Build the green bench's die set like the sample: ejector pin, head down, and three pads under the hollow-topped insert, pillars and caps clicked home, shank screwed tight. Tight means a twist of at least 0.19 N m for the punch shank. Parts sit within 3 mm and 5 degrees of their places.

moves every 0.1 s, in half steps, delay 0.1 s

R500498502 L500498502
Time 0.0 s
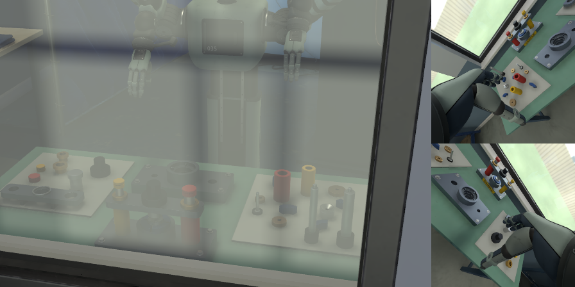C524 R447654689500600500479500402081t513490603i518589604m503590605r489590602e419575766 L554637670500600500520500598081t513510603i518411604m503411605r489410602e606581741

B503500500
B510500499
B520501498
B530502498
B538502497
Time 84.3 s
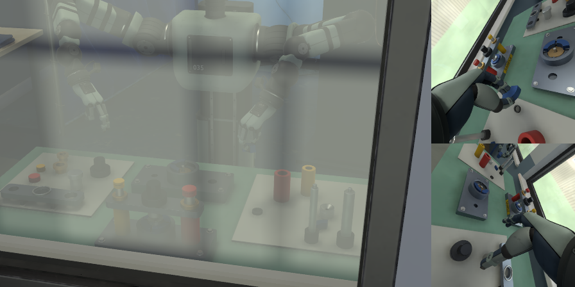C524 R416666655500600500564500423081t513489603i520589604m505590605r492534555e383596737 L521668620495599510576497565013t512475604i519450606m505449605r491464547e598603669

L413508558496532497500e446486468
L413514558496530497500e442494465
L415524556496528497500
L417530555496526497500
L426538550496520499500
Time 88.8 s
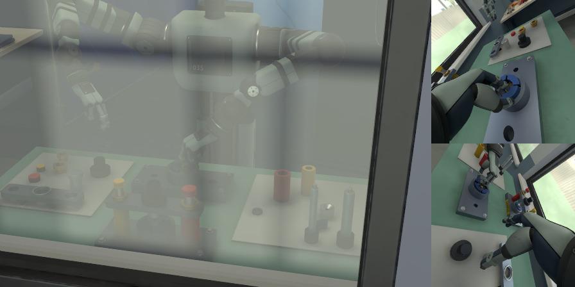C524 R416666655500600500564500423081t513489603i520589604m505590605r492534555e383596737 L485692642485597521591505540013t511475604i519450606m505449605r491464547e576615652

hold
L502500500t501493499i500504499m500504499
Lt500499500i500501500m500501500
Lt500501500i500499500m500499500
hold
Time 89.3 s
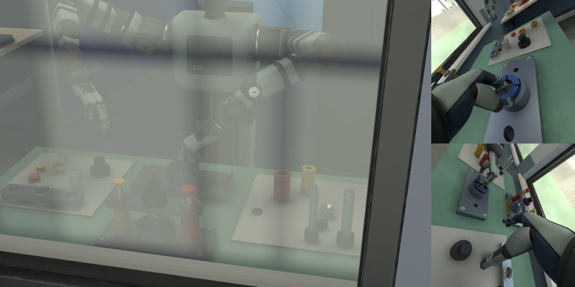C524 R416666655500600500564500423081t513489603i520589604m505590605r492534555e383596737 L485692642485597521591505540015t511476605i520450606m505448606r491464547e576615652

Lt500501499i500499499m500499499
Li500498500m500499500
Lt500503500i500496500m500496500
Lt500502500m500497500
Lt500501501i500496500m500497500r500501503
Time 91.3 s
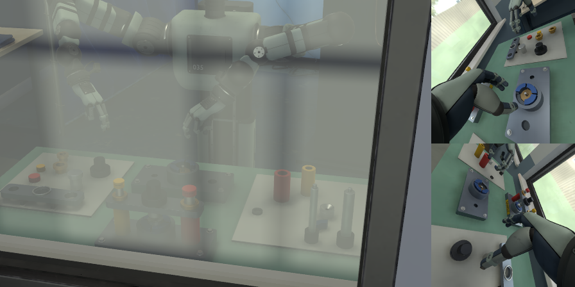C524 R416666655500600500564500423081t513489603i520589604m505590605r492534555e383596737 L490666638484597516583504556038t512486605i520436606m505436606r491466556e582602659

L558418460497466495500
L565426455497466495500
L572436452497466495500
L576448448497464493500
L576456446497464493500
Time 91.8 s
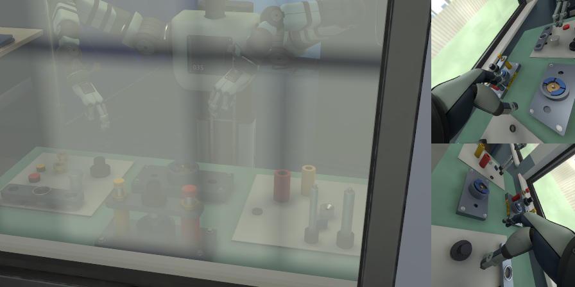C524 R416666655500600500564500423081t513489603i520589604m505590605r492534555e383596737 L507647626484598508561504579038t512486605i520436606m505436606r491466556e591593669

L579466445497464493500
L579474445499464494500e509496509
L581486445499462494500e505500505
L581496443497462493500e502502500
L581506443497464492500
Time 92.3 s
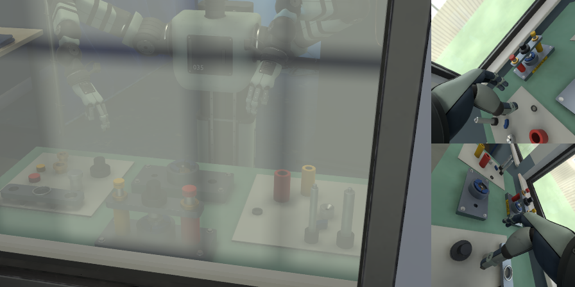C524 R416666655500600500564500423081t513489603i520589604m505590605r492534555e383596737 L531640609488599501528502596038t512486605i520436606m505436606r491466556e595591674

L579516443499464494500
L577530444501464494500
L576544446501464494500
L572558450499464492500
L563570455499466494500
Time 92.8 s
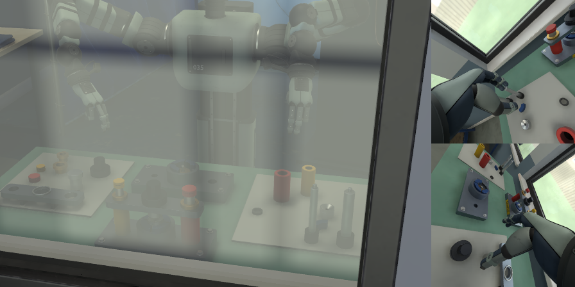C524 R416666655500600500564500423081t513489603i520589604m505590605r492534555e383596737 L552650594494600499494501600038t512486605i520436606m505436606r491466556e594594671

L554578461501468494500
L545588466501468494500
L536594473501470496500e479542463
L529598480501474496500
L522598487501478496500
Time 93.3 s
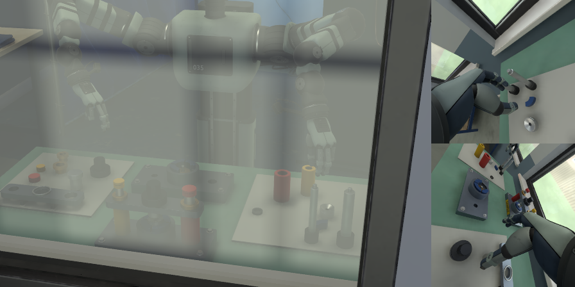C524 R416666655500600500564500423081t513489603i520589604m505590605r492534555e383596737 L563672586498600500469500595038t512486605i520436606m505436606r491466556e590601664

L515594492500484498500
L509582495500490500500
L504566499
L502548500
L502532502
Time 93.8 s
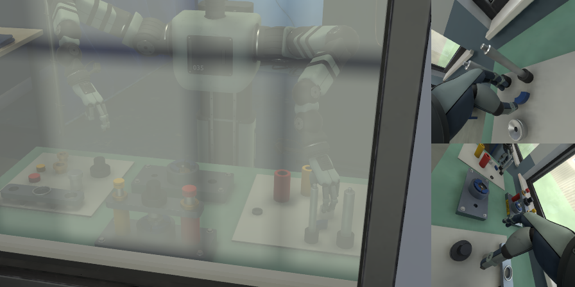C524 R416666655500600500564500423081t513489603i520589604m505590605r492534555e383596737 L566695584500600500459500591038t512486605i520436606m505436606r491466556e586612657

L502518502
L500508502
hold
L500500502
hold
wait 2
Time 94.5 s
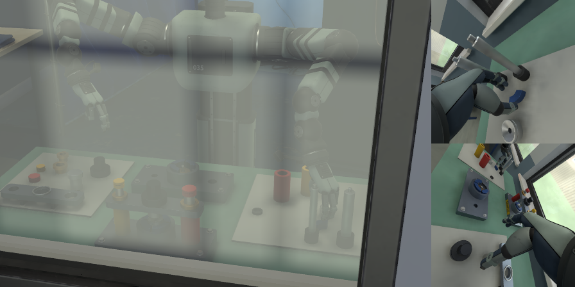C524 R416666655500600500564500423081t513489603i520589604m505590605r492534555e383596737 L566698584500600500459500591038t512486605i520436606m505436606r491466556e585614656

hold
hold
L499498504
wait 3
L502510500t501495500i500505500m500505500
L502520500500500498500t501494500i500506500m500506500
L502524500t500494500i500506500m500506500
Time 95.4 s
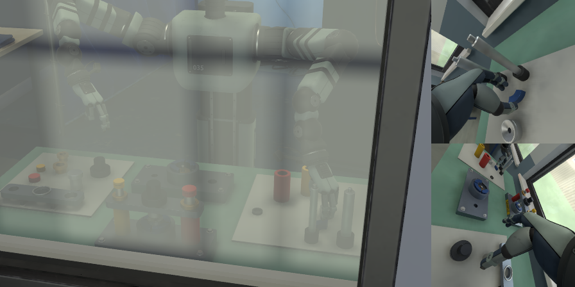C524 R416666655500600500564500423081t513489603i520589604m505590605r492534555e383596737 L566699584500600500459500591033t512484605i520438606m505438606r491466556e585615656

L502522502t500495500i500507500m500506500
L502518502500502500500t500495500i500507500m500506500
L502514502t500495500i500507500m500506500
L502510502t500495499i500507499m500507499
L502506502t500495500i500501499m500507499
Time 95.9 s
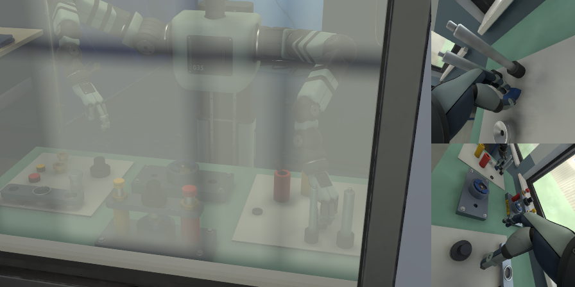C524 R416666655500600500564500423081t513489603i520589604m505590605r492534555e383596737 L566705584501600501460500592016t513476605i520448606m505447606r491466556e584617655

Lt500496499i500503499m500502499
Lt501490498i499505499m499503498r500500498
Lt501485495i499508498m499506497
Lr500500497
Lm500507497
Lr500500498
Lr500500498
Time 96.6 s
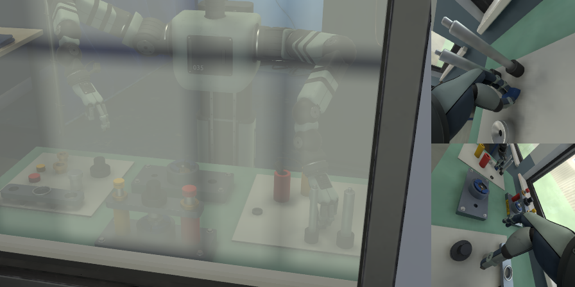C524 R416666655500600500564500423081t513489603i520589604m505590605r492534555e383596737 L566705584501600501460500592013t513475604i520450606m505449605r491466552e584617655

Lm499506497r500500498
hold
Lr500499498
L500498502
L499486504500502500500
L495472505500506500500r500499498
L477464517500522498500e518484513
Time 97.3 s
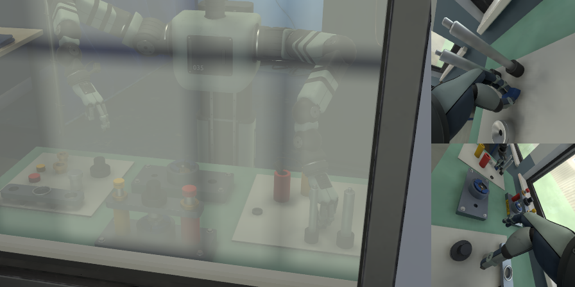C524 R416666655500600500564500423081t513489603i520589604m505590605r492534555e383596737 L566704584501600501460500592013t513475604i520450606m505449605r491465549e584617655

L457462530501542496500
L442462540501556496500
L435466543500566498500
L435472543500570498500
L439478542499570496500
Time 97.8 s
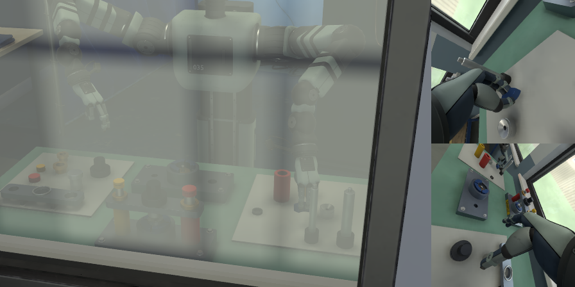C524 R416666655500600500564500423081t513489603i520589604m505590605r492534555e383596737 L552694592504600500506500600013t512475604i520450606m505449605r491464547e593610662

L442480540499570496500
L444482538499570496500e513500510
L446482537498570498500
L446484537498570498500
L446484537498570498500
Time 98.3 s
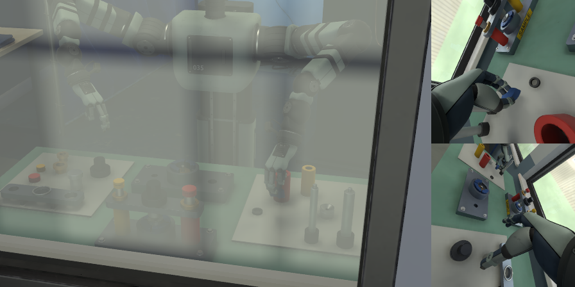C524 R416666655500600500564500423081t513489603i520589604m505590605r492534555e383596737 L538690601506600496561500580013t512475604i520450606m505449605r491464547e596609664

L448486537496570497500
L448486535496570499500
L448486537496570499500
L448486537496570499500
L446488537498570500500e457496476
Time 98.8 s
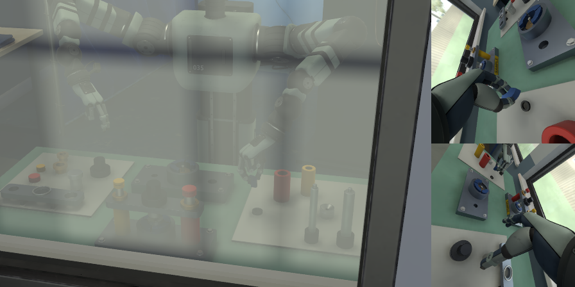C524 R416666655500600500564500423081t513489603i520589604m505590605r492534555e383596737 L524687610503599490597500526013t512475604i520450606m505449605r491464547e591606662

L446488539498570500500e451496475
L446488539496570501500e443490476
L442488540496570501500
L439490542498570502500
L435490545498570502500
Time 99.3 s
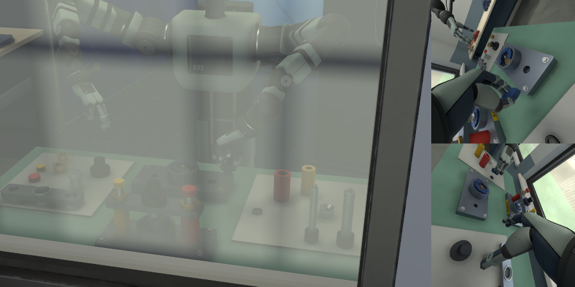C524 R416666655500600500564500423081t513489603i520589604m505590605r492534555e383596737 L506683620494599487589500455013t512475604i520450606m505449605r491464547e573602655

L433490547497568504500t502486496i498508497m500506498
L430494549497560504500
L430498549497552504500
L441504542500530502500
L457512532500510500500
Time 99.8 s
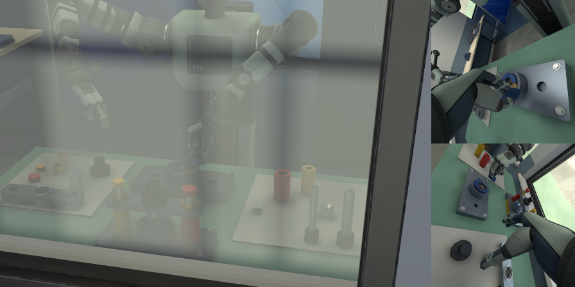C524 R416666655500600500564500423081t513489603i520589604m505590605r492534555e383596737 L489682631485598491554500416013t513475604i519450605m506449605r491464547e555600653

L477516517
L495518507
L502514500
L502506500
hold
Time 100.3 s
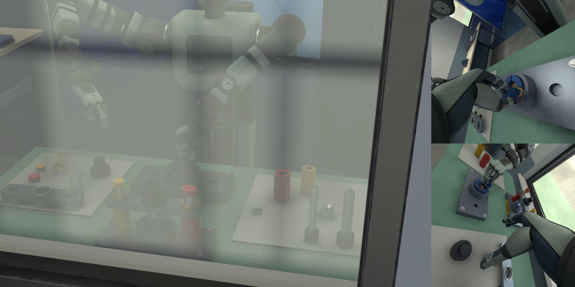C524 R416666655500600500564500423081t513489603i520589604m505590605r492534555e383596737 L482686635485599491550500414013t513475604i519450605m506449605r491464547e549602652

L504500503
hold
hold
hold
hold
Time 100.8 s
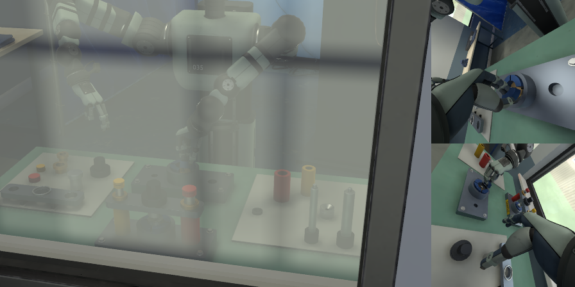C524 R416666655500600500564500423081t513489603i520589604m505590605r492534555e383596737 L483687635485599491551500414013t513475604i519450605m506449605r491464547e549602652

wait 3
L504500503503494505500
L503500505507490507500
L503504505
L504506503
L502508502
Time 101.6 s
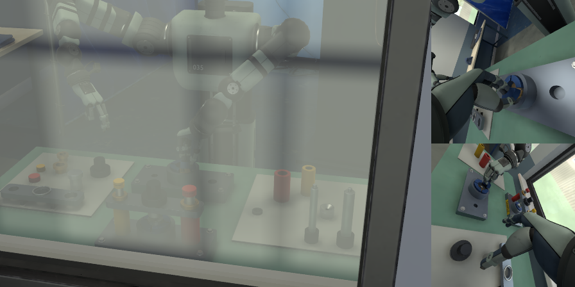C524 R416666655500600500564500423081t513489603i520589604m505590605r492534555e383596737 L483688635483598494554504416013t513475604i519450605m506449605r491464547e552604651

L502508502500502502500
L502508502500506502500
L502506500500508500500
L502506500
L502504500
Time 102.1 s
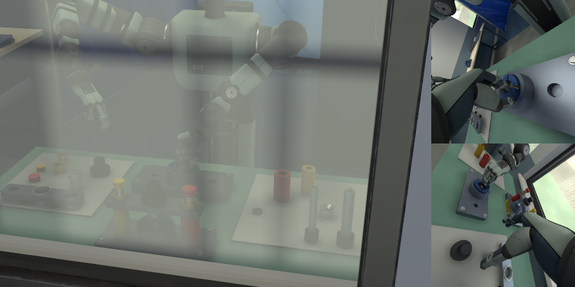C524 R416666655500600500564500423081t513489603i520589604m505590605r492534555e383596737 L482690635482598494551504414013t513475604i519450605m506449605r491464547e550606650

L504502503500496500500
L506498503500490500500
L504498501500486498500
L502498500503488494500e503512496
L500500500508492489500
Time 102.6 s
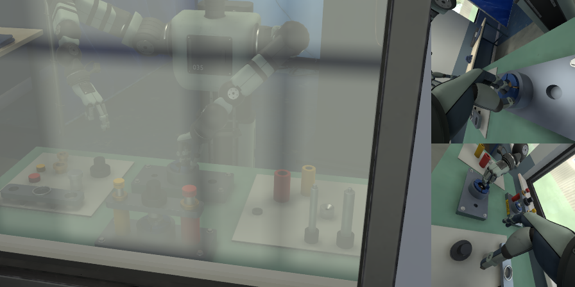C524 R416666655500600500564500423081t513489603i520589604m505590605r492534555e383596737 L483691635485599494558504418013t513475604i519450605m506449605r491464547e552607650

L498500500510498485500
L498500500508502485500
L498500500508504489500
L498498500505504493500
L500498502503504494500i500507498
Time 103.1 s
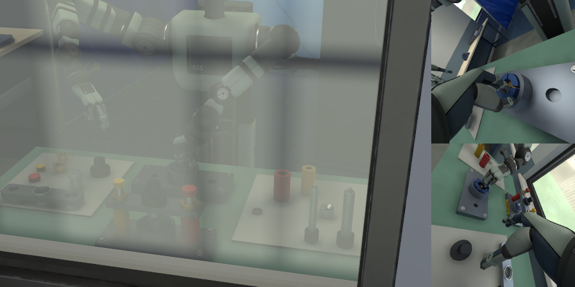C524 R416666655500600500564500423081t513489603i520589604m505590605r492534555e383596737 L482691635495600502558504418013t513475604i519450605m506449605r491464547e546608650

hold
hold
hold
L504500501t501493498i499504499m500503499
Lt500499500i499500500m500501500
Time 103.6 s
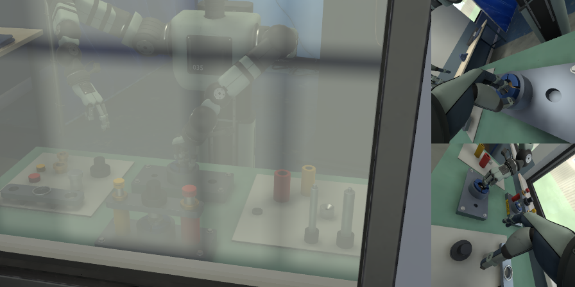C524 R416666655500600500564500423081t513489603i520589604m505590605r492534555e383596737 L482691635497600502557504418013t513475604i520450606m506449606r491464547e543608650

Lt500501500i500499500m500499500
L502498502
Lt500501500i500499500m500499500
Li500499500m500498500
Lt500504500i500496500m500496500
Lt500502500i500495500m500496500r500501504
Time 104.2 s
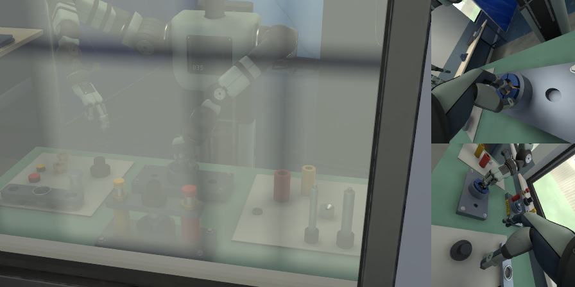C524 R416666655500600500564500423081t513489603i520589604m505590605r492534555e383596737 L482691635497600502557504418018t513477605i520448606m506447606r491464547e543608650

Lt500501500r500502505
Lt500499500r500502505
Lr500501504
Li500500499m499500499r500500503
hold
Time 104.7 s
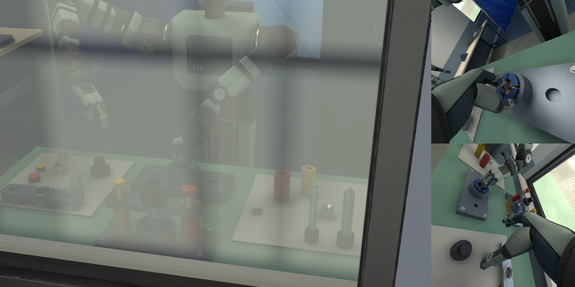C524 R416666655500600500564500423081t513489603i520589604m505590605r492534555e383596737 L482691635497600502557504418023t513478605i520443606m506443606r491467554e543608650

hold
Lr500500501
L502492502t500503500i500496500m500496500
L504478503t500507500i500493500m500493500
L517468496500496500500t500510500i500490500m500490500
L540466486500486500500t500511500i500489500m500489500
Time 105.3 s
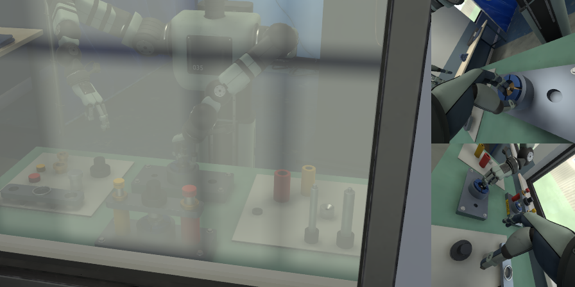C524 R416666655500600500564500423081t513489603i520589604m505590605r492534555e383596737 L483688634497600502558503418035t512484605i520437605m505437605r491466556e545606651

L564472477500476500500t500511500i500489500m500489500
L581478469500468500500t500509500i500491500m500491500
L586486466500464500500
L584492468500464498500
L577494473498464498500
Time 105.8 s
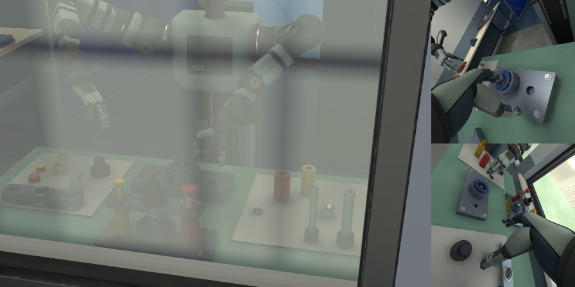C524 R416666655500600500564500423081t513489603i520589604m505590605r492534555e383596737 L503683627497600501578503438059t512496605i520424605m505424605r491466556e565602653

L573494472498464498500
L570496474500464500500
L569498474500464500500e560510519
L568500476500464498500e556514518
L567500473500464498500
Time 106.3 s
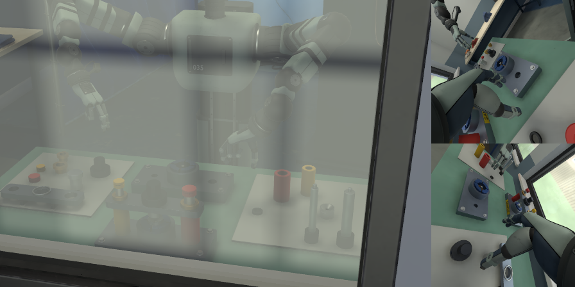C524 R416666655500600500564500423081t513489603i520589604m505590605r492534555e383596737 L521682619498600500595502468060t512497605i520424605m505424605r491466556e583603659

L567500473500464498500
L566502475498464498500
L566502475498464500500
L568504476500462500500
L570506474500462498500
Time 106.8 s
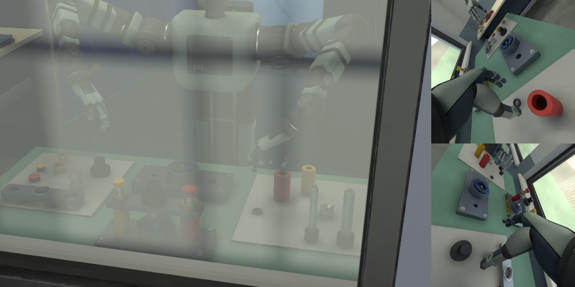C524 R416666655500600500564500423081t513489603i520589604m505590605r492534555e383596737 L539683612498600500600502502060t512497605i520424605m505424605r491466556e596606666

L573508472500464498500
L575510470500464500500
L579512469500464500500
L582516467500466498500
L581522469500470498500
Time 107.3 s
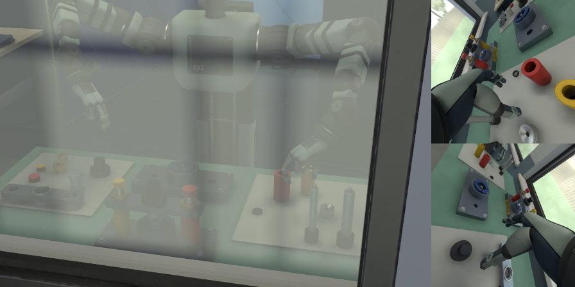C524 R416666655500600500564500423081t513489603i520589604m505590605r492534555e383596737 L558686605499600500595501532060t512497605i520424605m505424605r491466556e602609670

L570526474500478498500
L553530481498488500500
L532528488498496500500
L515524496
L504516501
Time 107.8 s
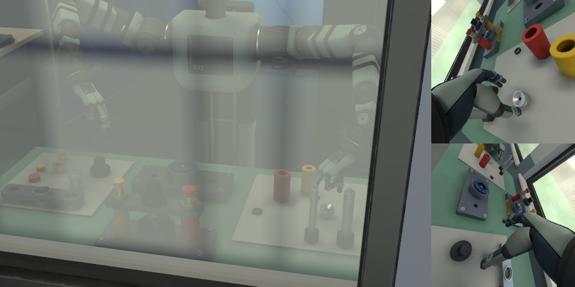C524 R416666655500600500564500423081t513489603i520589604m505590605r492534555e383596737 L573695599500600500589500545060t512497605i520424605m505424605r491466556e604614670

L500508502
L500502502
L500500502
hold
hold
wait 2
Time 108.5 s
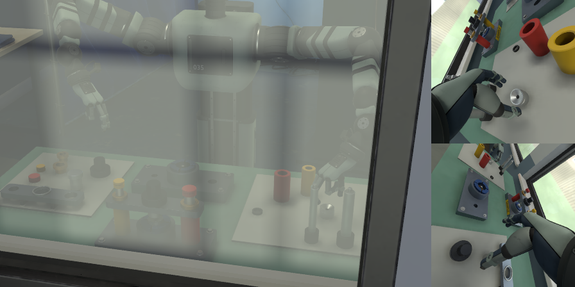C524 R416666655500600500564500423081t513489603i520589604m505590605r492534555e383596737 L573696599500600500589500545060t512497605i520424605m505424605r491466556e604615670

hold
L497498504
hold
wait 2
L500510502t500498500i500505500m500504500
L500522502t500496500i500506500m500505500
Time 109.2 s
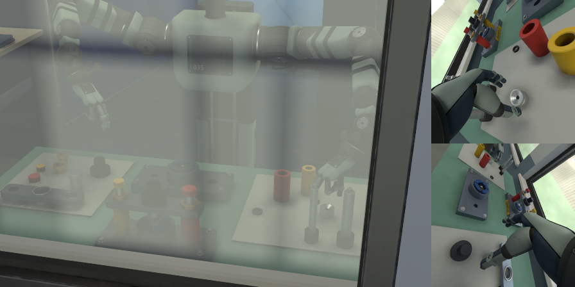C524 R416666655500600500564500423081t513489603i520589604m505590605r492534555e383596737 L572697599500600500589500545059t512496605i520425605m505425605r491466556e604615669

L498526502i500506500m500505500
L498524502t500496500i500506500m500505500
L499520504t500497500i500506500m500505500
L499514504t500497500i500505500m500505500
L500508502t500497500i500505500m500505500
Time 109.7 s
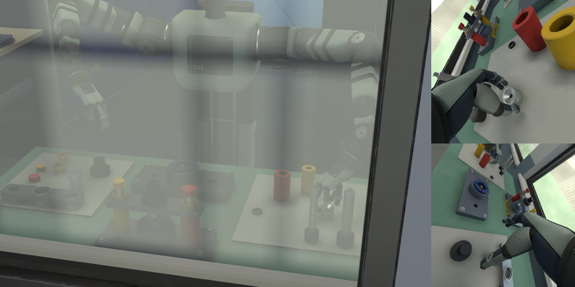C524 R416666655500600500564500423081t513489603i520589604m505590605r492534555e383596737 L572703599500600500589500545044t513491605i520435605m505433605r491466556e603618668

L500504502t500496500i500505500m500505500
Lt500496500i500505500m500505500
L500500502t500496500i500504500m500505500
Lt500495500i500499500m500505500
Lt500495500i500499500m500505500
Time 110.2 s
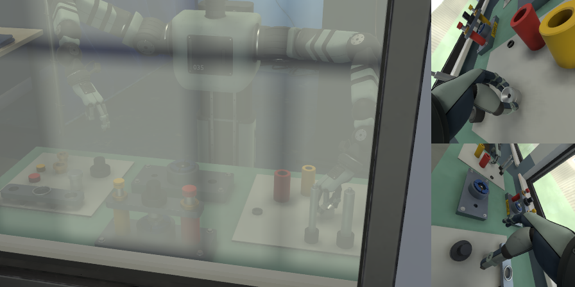C524 R416666655500600500564500423081t513489603i520589604m505590605r492534555e383596737 L572704599500600500589500545033t513485605i520440605m505441606r491466556e603619668

Lt500497500i500502500m500501500
Lt500492498i499505499m500503498r500500498
Lt501486497i499507499m500506497
Lt501486497i499507499m500507498r500500497
L500496502t500491499i500504500m500505499e502508500
L500484502i499504499r500500498
L497470504r500500498
L489448506t500490498m500505498r500500498
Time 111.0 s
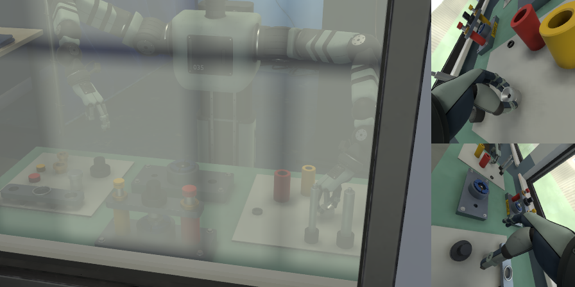C524 R416666655500600500564500423081t513489603i520589604m505590605r492534555e383596737 L572703599500600500589500545031t513484605i520442605m505441605r491466552e604618669

L478432513502498500500
L456426522500496500500t501488498i500505499m500506498r500499498
L437428531500496500500t501487498i500506499r500499498
L424438537500496500500m500507498r500499498
L415448540500494500500r500499498
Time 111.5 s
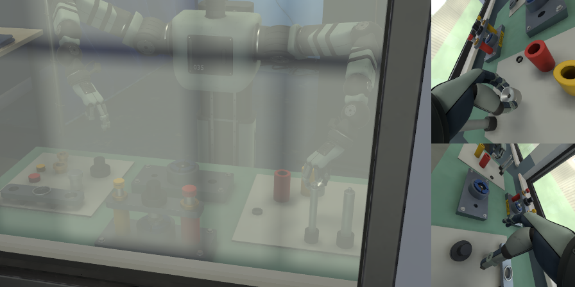C524 R416666655500600500564500423081t513489603i520589604m505590605r492534555e383596737 L561686604500600500588500547030t513484605i520442605m505441605r491465549e606610674

L411458542502494500500t501487497
L409466543502494500500r500499499
L407472545500494500500
L404476547e474482482
L404480547500496502500
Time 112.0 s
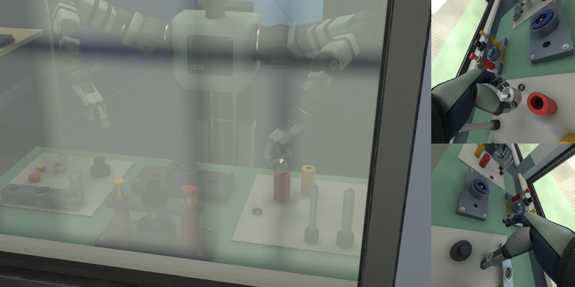C524 R416666655500600500564500423081t513489603i520589604m505590605r492534555e383596737 L537676615500600500585500552030t513484604i520442605m505441605r491464547e602604673

L405484545500494502500
L403488544500494500500
L402492546500494500500
L404494547500494500500
L404498547502496502500
